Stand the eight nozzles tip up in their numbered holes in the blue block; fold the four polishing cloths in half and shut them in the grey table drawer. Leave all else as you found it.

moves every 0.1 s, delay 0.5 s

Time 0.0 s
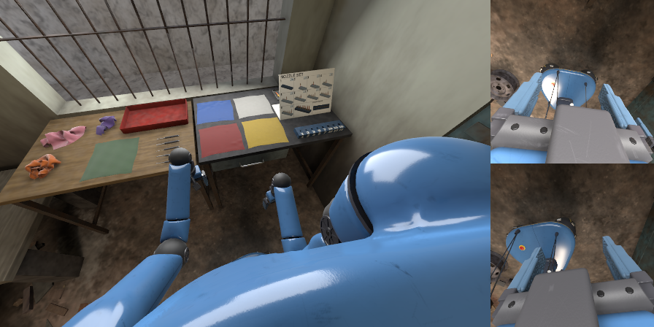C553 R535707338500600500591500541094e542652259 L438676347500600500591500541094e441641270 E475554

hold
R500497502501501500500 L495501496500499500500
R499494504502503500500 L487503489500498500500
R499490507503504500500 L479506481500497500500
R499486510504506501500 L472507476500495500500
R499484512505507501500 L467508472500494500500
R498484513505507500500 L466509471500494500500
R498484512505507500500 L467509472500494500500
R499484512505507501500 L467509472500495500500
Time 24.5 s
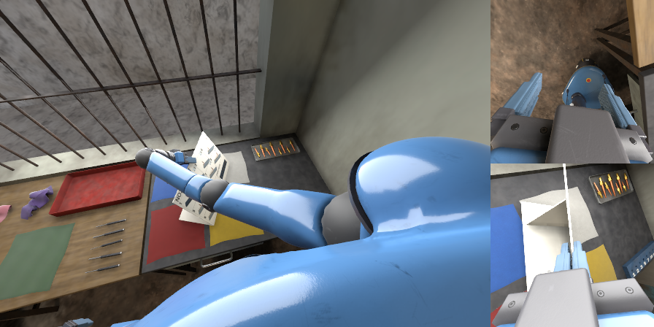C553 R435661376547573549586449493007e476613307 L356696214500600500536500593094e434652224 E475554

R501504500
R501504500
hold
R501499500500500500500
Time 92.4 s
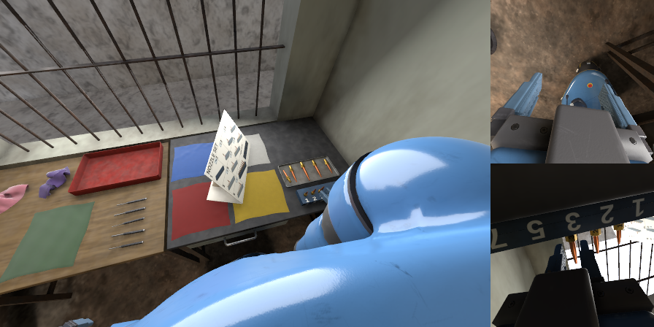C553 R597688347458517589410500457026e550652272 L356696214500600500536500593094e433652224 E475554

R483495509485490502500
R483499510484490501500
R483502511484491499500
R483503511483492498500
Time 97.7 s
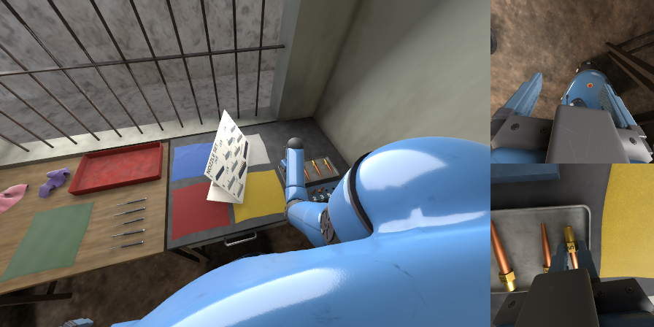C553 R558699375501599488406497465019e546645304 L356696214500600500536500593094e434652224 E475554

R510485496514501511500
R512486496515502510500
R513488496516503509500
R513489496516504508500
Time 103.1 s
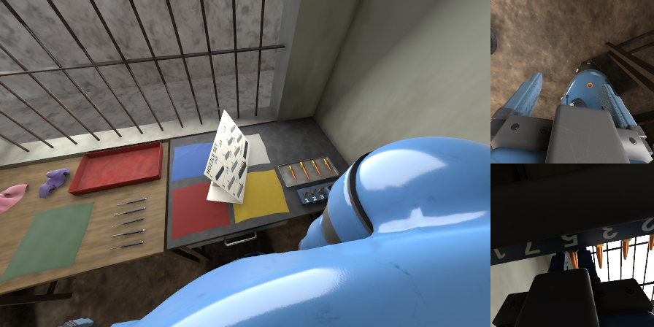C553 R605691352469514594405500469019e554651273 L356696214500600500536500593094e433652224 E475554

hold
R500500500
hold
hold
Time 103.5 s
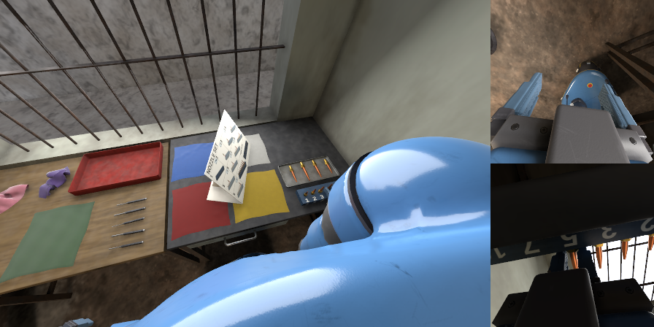C553 R606691352470514594405501469019e554651274 L356696214500600500536500593094e433652224 E475554

hold
hold
hold
R501498498
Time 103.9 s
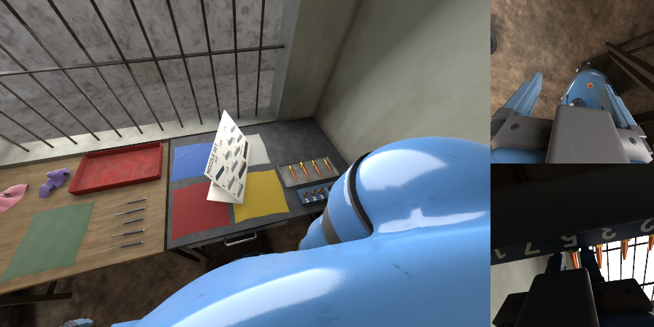C553 R606691352470514594405501469026e554651274 L356696214500600500536500593094e433652224 E475554

R503495495500499501500
R504494492
R504492490500500499500
R504484490499499497500
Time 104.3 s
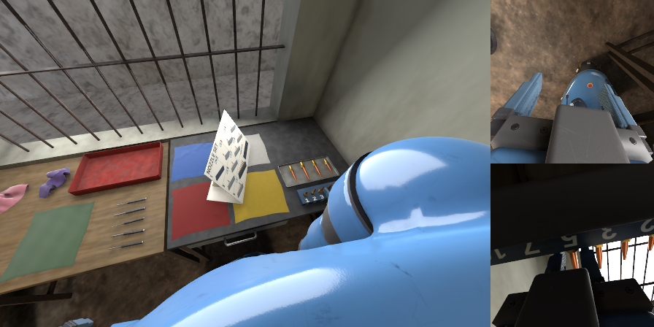C553 R606691352470514594405501469026e554651274 L356696214500600500536500593094e433652224 E475554

R505475492499497494500
R506473494499495489500
R506475496498493485500
R506479499498492483500
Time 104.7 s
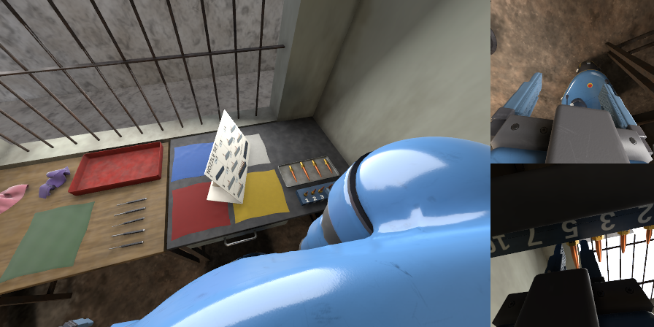C553 R607689350469513594405500468026e554651273 L356696214500600500536500593094e433652224 E475554

R505484502499492483500
R504488504499492484500
R504491505499491484500
R504493506499491484500
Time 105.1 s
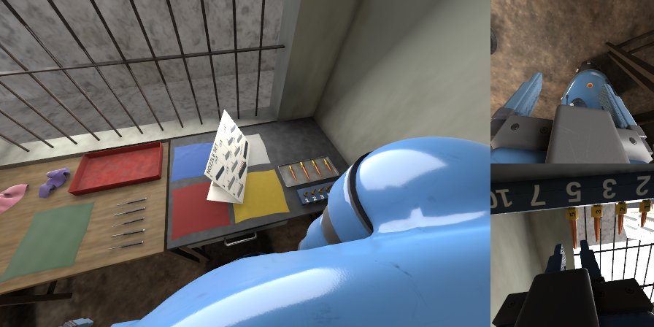C553 R609679346466520592408512463026e553652273 L356696214500600500536500593094e434652224 E475554

R504494507500491484500
R504495508500490484500
R503497509499490485500
R503499509500490485500
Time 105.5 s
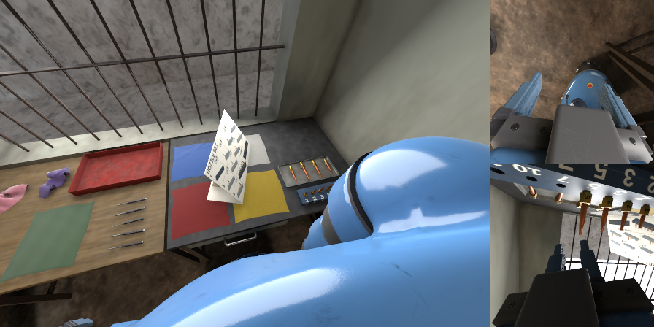C553 R611672347461532587419533452026e557651274 L356696214500600500536500593094e433652224 E475554

R503500509500490485500
R503500510500489485500
R503500510500489485500
R503501510500489485500
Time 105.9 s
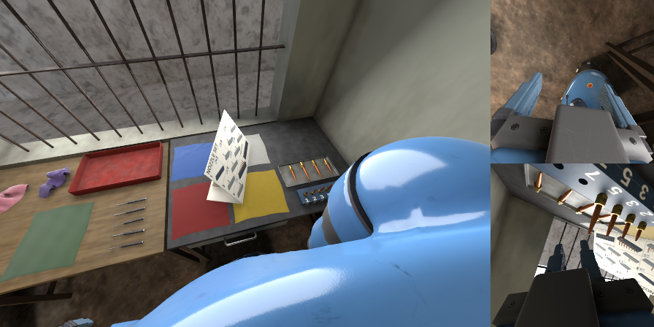C553 R613670350458541581435549442026e562650276 L356696214500600500536500593094e433652224 E475554

R503502511500489486500
R503502511501489486500
R503503511501488486500
R503503511501488486500
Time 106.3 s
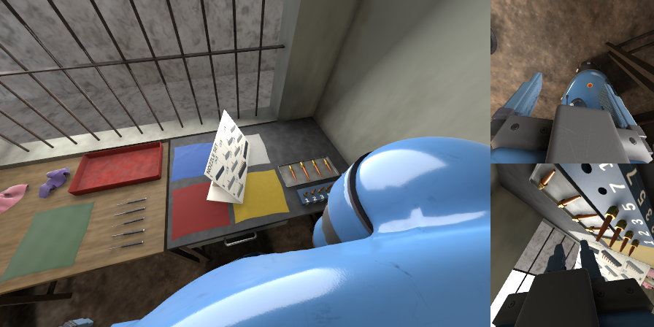C553 R614670355456553573461562432026e566648280 L356696214500600500536500593094e433652224 E475554

R503504511500488486500
R503504512500488486500
R503504512501487487500
R503505512501487487500
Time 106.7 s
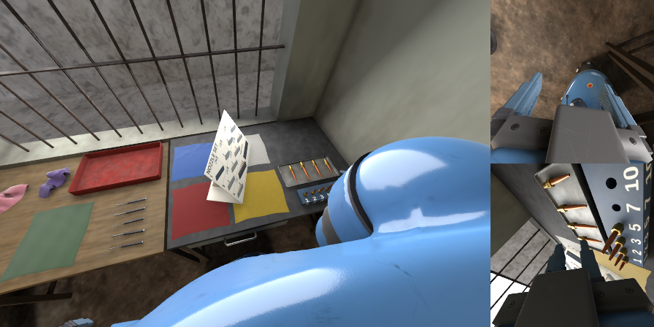C553 R615671359457561567484568428026e570646284 L356696214500600500536500593094e433652224 E475554

R503505512501487487500
R502505512501487487500
R503506512501487487500
R502506513500487487500
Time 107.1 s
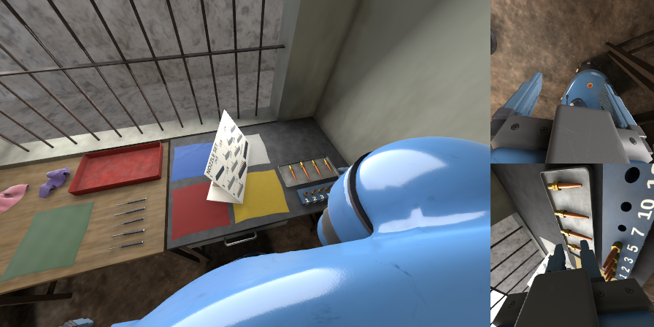C553 R617673365459570558517568429026e573644289 L356696214500600500536500593094e433652224 E475554

R503506513500487488500
R503506512501486488500
R503506512501486488500
R502507513500486488500
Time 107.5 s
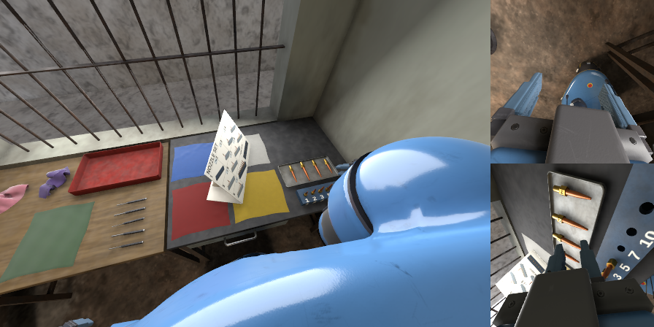C553 R618675370463577551544563436026e576642294 L356696214500600500536500593094e433652224 E475554

R502507513500486488500
R503507513500486489500
R503508513500486489500
R503507513500485489500
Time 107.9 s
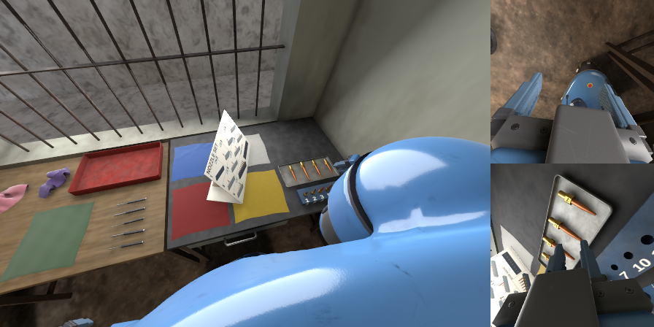C553 R620678376468584544567553449026e577639299 L356696214500600500536500593094e433652224 E475554

R502508512500485489500
R503508513500485489500
R502508513500485489500
R502508512500485489500
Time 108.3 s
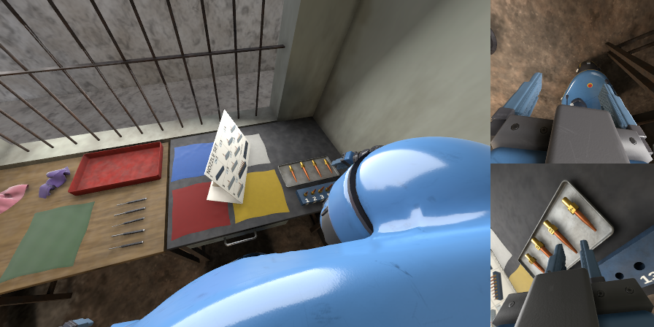C553 R621681381473588539583541463026e578637304 L356696214500600500536500593094e433652224 E475554

R502509512500485489500
R502508512499485490500
R502508512499486490500
R502508509499488491500
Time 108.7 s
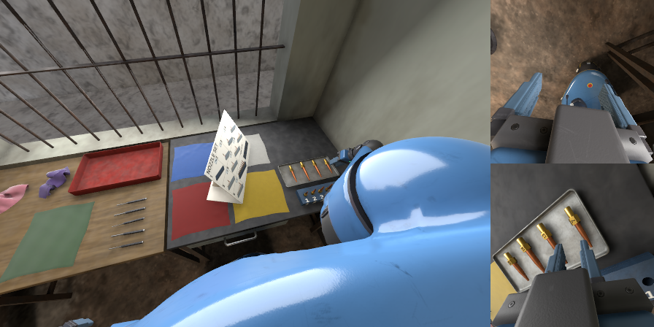C553 R622685387480592533595526484026e579634309 L356696214500600500536500593094e433652224 E475554

R501506507500490493500
R500505506500494496500
R499506504
R499504502
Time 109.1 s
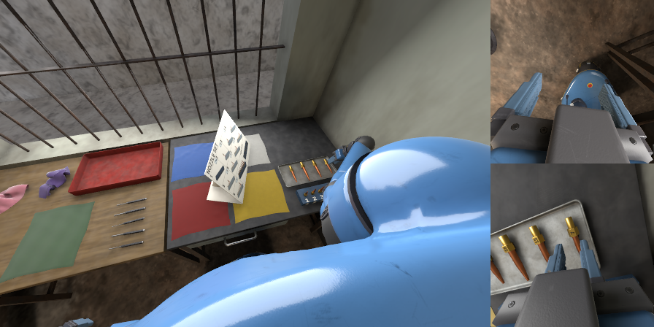C553 R623689392488595528599510507026e579631315 L356696214500600500536500593094e433652224 E475554

R500501501500500500500
hold
R500499500
R499500499500500500497
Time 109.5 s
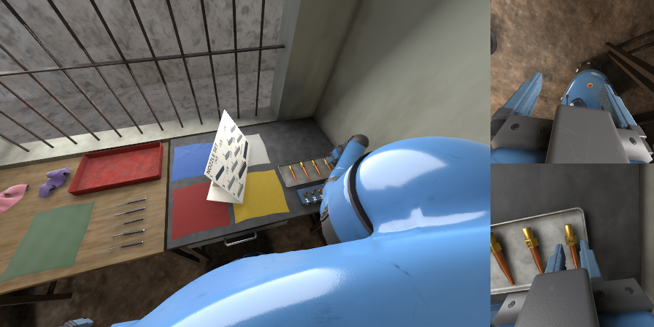C553 R623692396494596526597500522026e578629318 L356696214500600500536500593094e433652224 E475554

R499503499500499500500
R499506499
R499508499
R499509499
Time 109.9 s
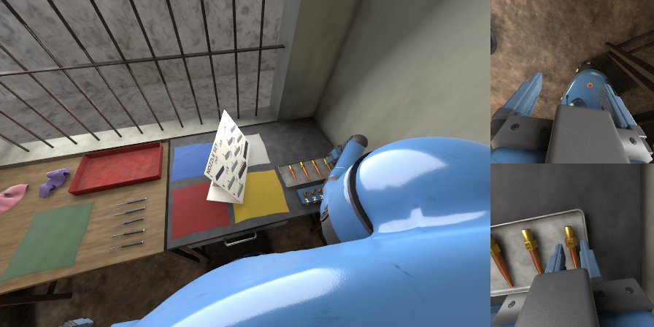C553 R623693397494596526597500522026e578628318 L356696214500600500536500593094e433652224 E475554

R500509500
R500508500
R500508500
R500507500
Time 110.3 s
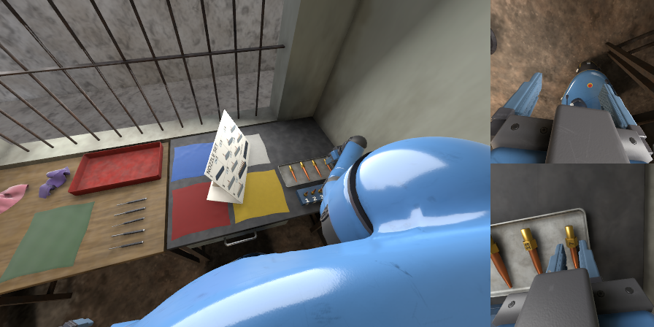C553 R623695396494596526597500523023e578628318 L356696214500600500536500593094e433652224 E475554

R500505500
R500504500
R500502500
hold
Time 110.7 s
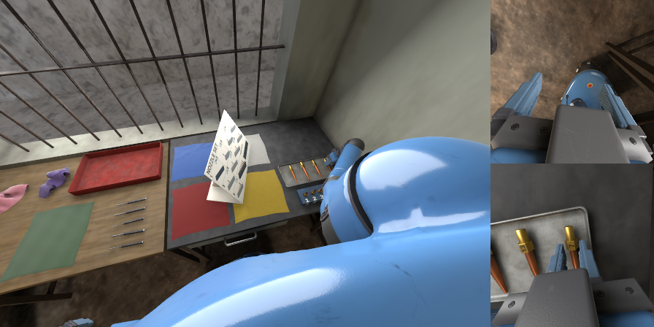C553 R623699396494596526597500523023e578628318 L356696214500600500536500593094e433652224 E475554

R500500499500500500476
hold
hold
hold
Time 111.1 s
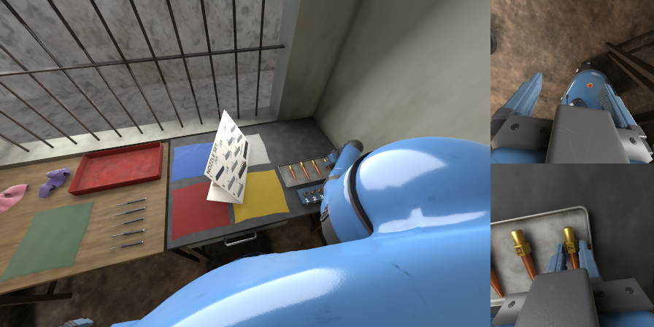C553 R623701396494596526597500523023e579627319 L356696214500600500536500593094e433652224 E475554

hold
hold
hold
hold
R500492500500503502500
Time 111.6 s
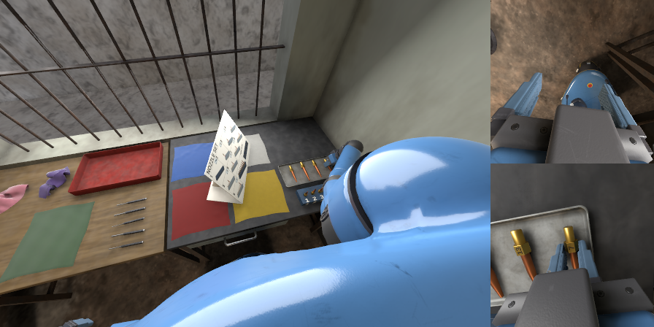C553 R623701396494596526597500523021e579627319 L356696214500600500536500593094e433652224 E475554

R499484500501507504500
R499478500502511506500
R499476499502515509500
R499477498502516510500
R499481496502516510500
R499484496502516510500
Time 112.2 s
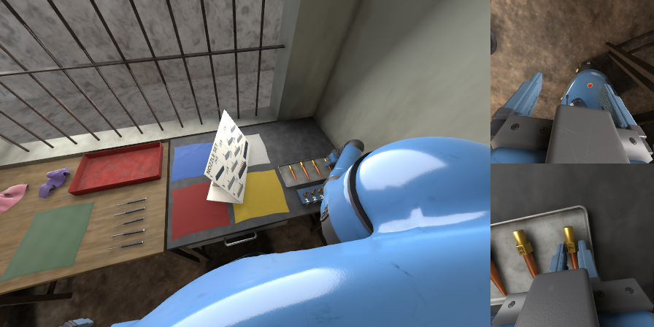C553 R623699396493596526598502520020e579628319 L356696214500600500536500593094e433652224 E475554

R499486496502515510500
R499488495502515510500
R498489495502516510500
R498490495502515511500
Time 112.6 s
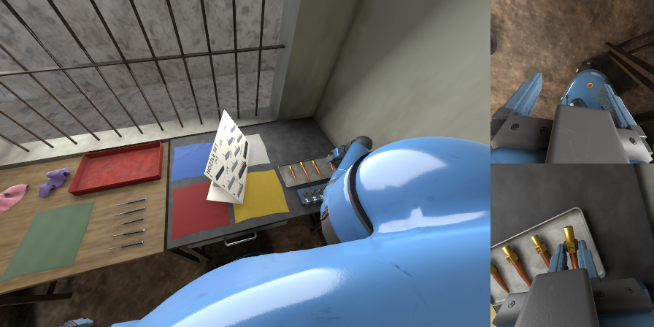C553 R622689396487594532599514498020e579630316 L356696214500600500536500593094e433652224 E475554

R499491494502515511500
R499492494501515511500
R499492494501515511500
R499493494502515511500
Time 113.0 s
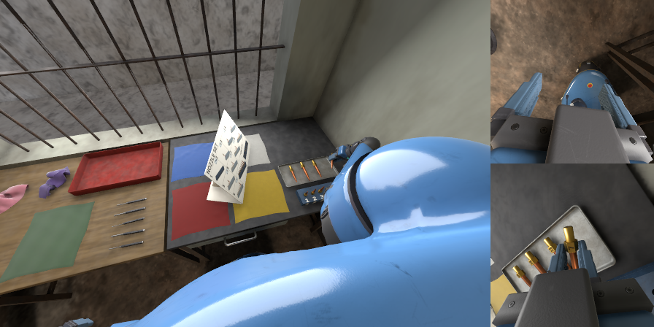C553 R622684394482591537594528478020e579632312 L356696214500600500536500593094e433652224 E475554

R499495493502514512500
R499495493501514512500
R499495493501514512500
R499496493501514512500
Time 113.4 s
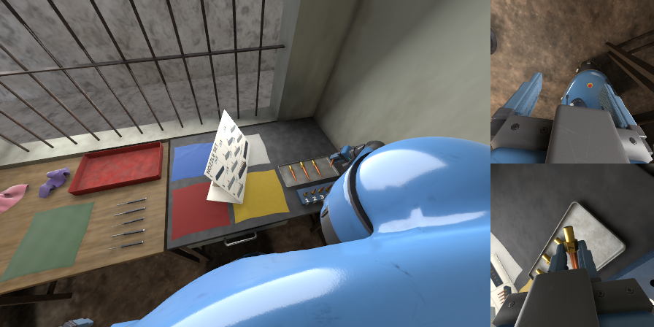C553 R621680391476586545578545456020e579634308 L356696214500600500536500593094e433652224 E475554

R499496493501514512500
R498497493501514513500
R499496493502514513500
R499497492502513513500
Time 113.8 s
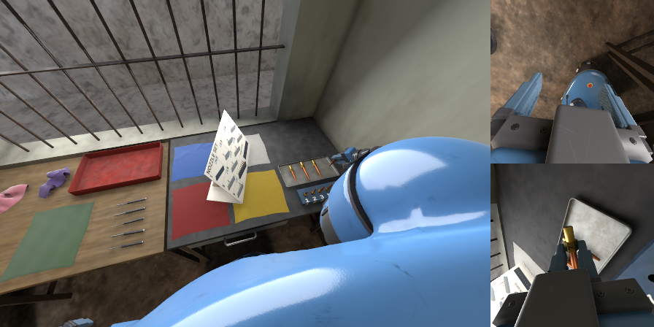C553 R620677388472580553557558442020e578637304 L356696214500600500536500593094e433652224 E475554

R499498492501513513500
R499499492501513513500
R499498493502512513500
R500499492502512514500
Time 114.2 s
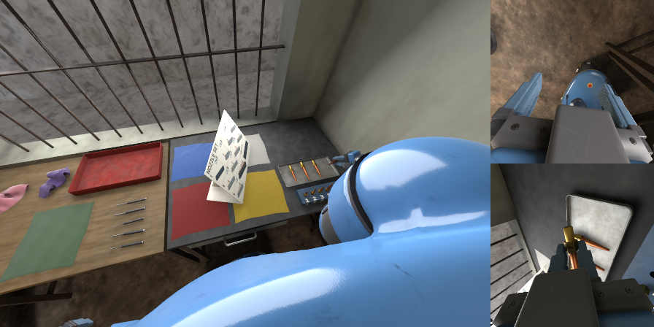C553 R620676386470574560534567434020e576640299 L356696214500600500536500593094e433652224 E475554

R500499492501512514500
R499500491501512514500
R499500491501512514500
R499500492502512514500
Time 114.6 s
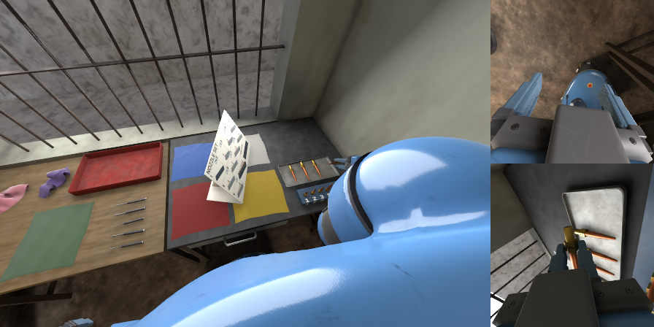C553 R619675382469567568506572431020e574642294 L356696214500600500536500593094e433652224 E475554

R499500492502511515500
R499500491502511515500
R500501491502511515500
R500502491502511515500
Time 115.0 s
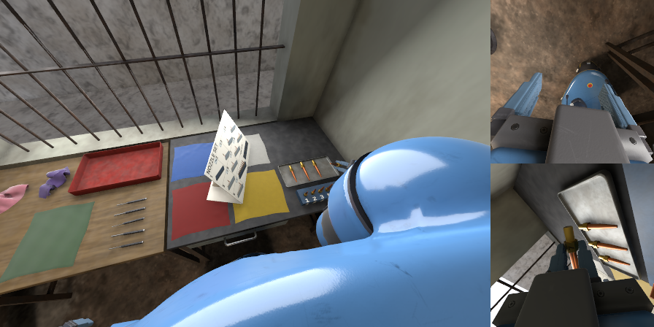C553 R619675378469558576474572435020e571645290 L356696214500600500536500593094e433652224 E475554

R500501491502510515500
R499501490502510515500
R499502490502510516500
R499503490503509516500
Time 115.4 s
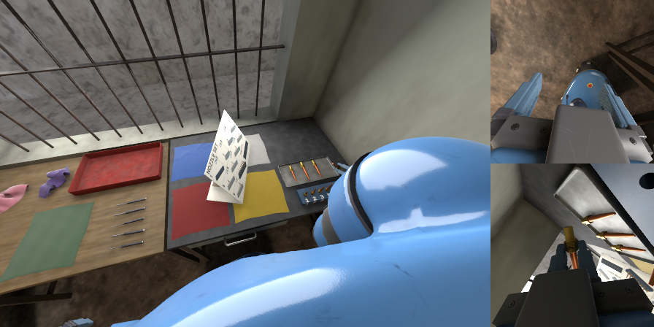C553 R619675374471548583448564444020e568647285 L356696214500600500536500593094e433652224 E475554

R499503490503509516500
R499503490503509516500
R500503490503508516500
R499504490503508517500
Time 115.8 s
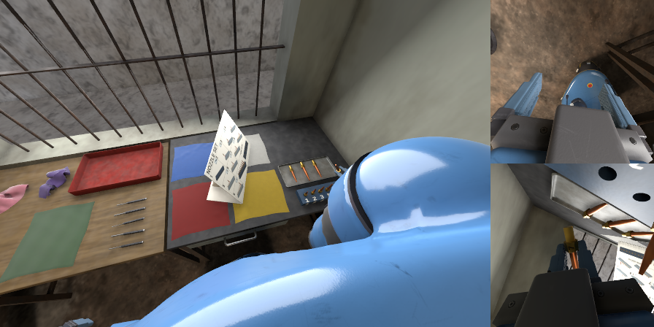C553 R619676371474540588428553454020e563649281 L356696214500600500536500593094e433652224 E475554

R499504489503508517500
R499505488504507516500
R499506488504507516500
R498508487502505512500
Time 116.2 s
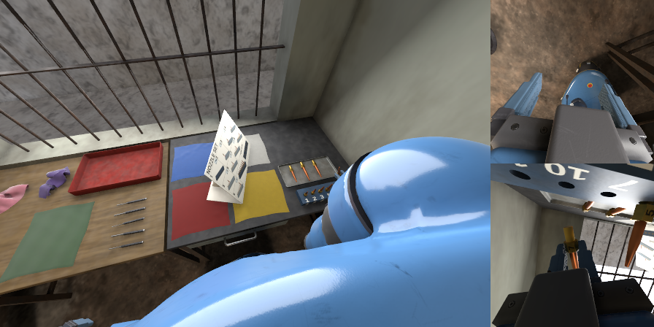C553 R618678366479529593410532469020e559650278 L356696214500600500536500593094e433652224 E475554

R496509486501503506500
R496510488501501503500
R497508491
R498504495
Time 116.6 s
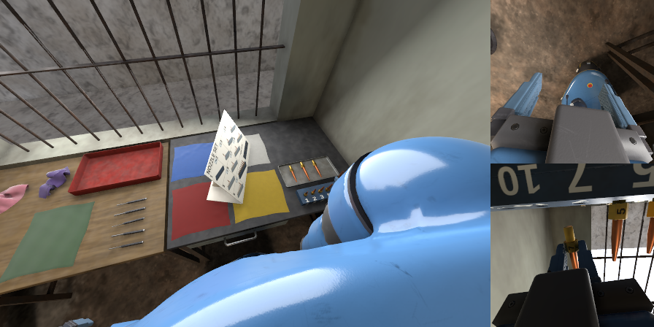C553 R618680361483519597402509481020e556651275 L356696214500600500536500593094e433652224 E475554

R499501499
hold
hold
hold
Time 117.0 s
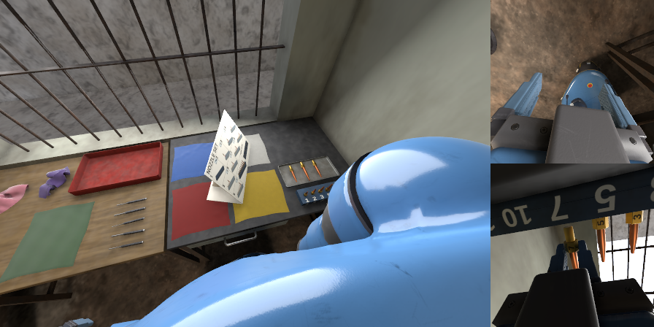C553 R616684355486515598401500485020e553652273 L356696214500600500536500593094e433652224 E475554

R500500500
R500501500
R501502500
R501503500
R500504500
R500504500
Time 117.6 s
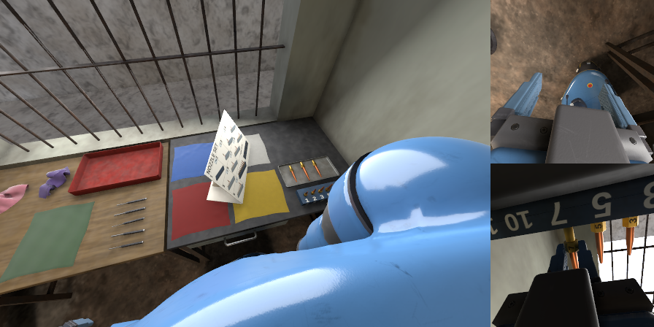C553 R616685355485515598401500485020e552652273 L356696214500600500536500593094e433652224 E475554

R500504500
R500504500
R500504500
R500504500
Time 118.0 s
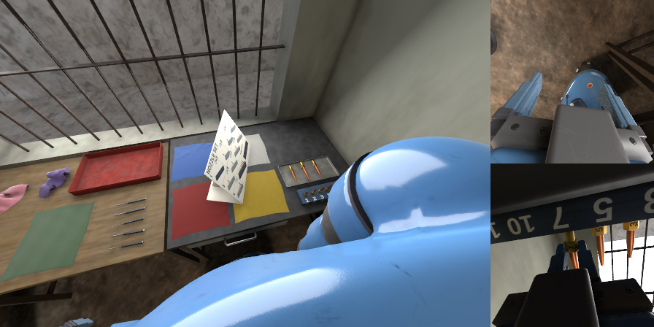C553 R616686355485515598401500485020e553652273 L356696214500600500536500593094e433652224 E475554

R500504500
R500504500
R500504500
R500504500
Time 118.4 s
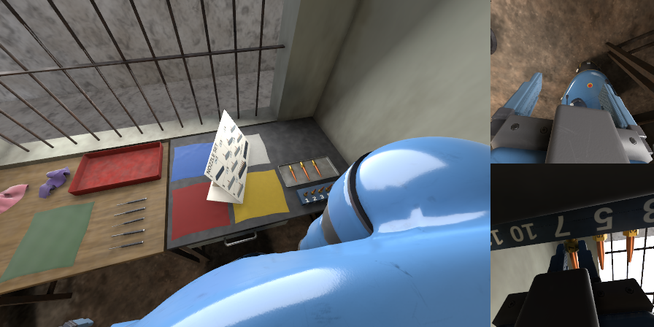C553 R616688355485515598401500485020e554651273 L356696214500600500536500593094e433652224 E475554

R500504500
R500504500
R500500500
hold
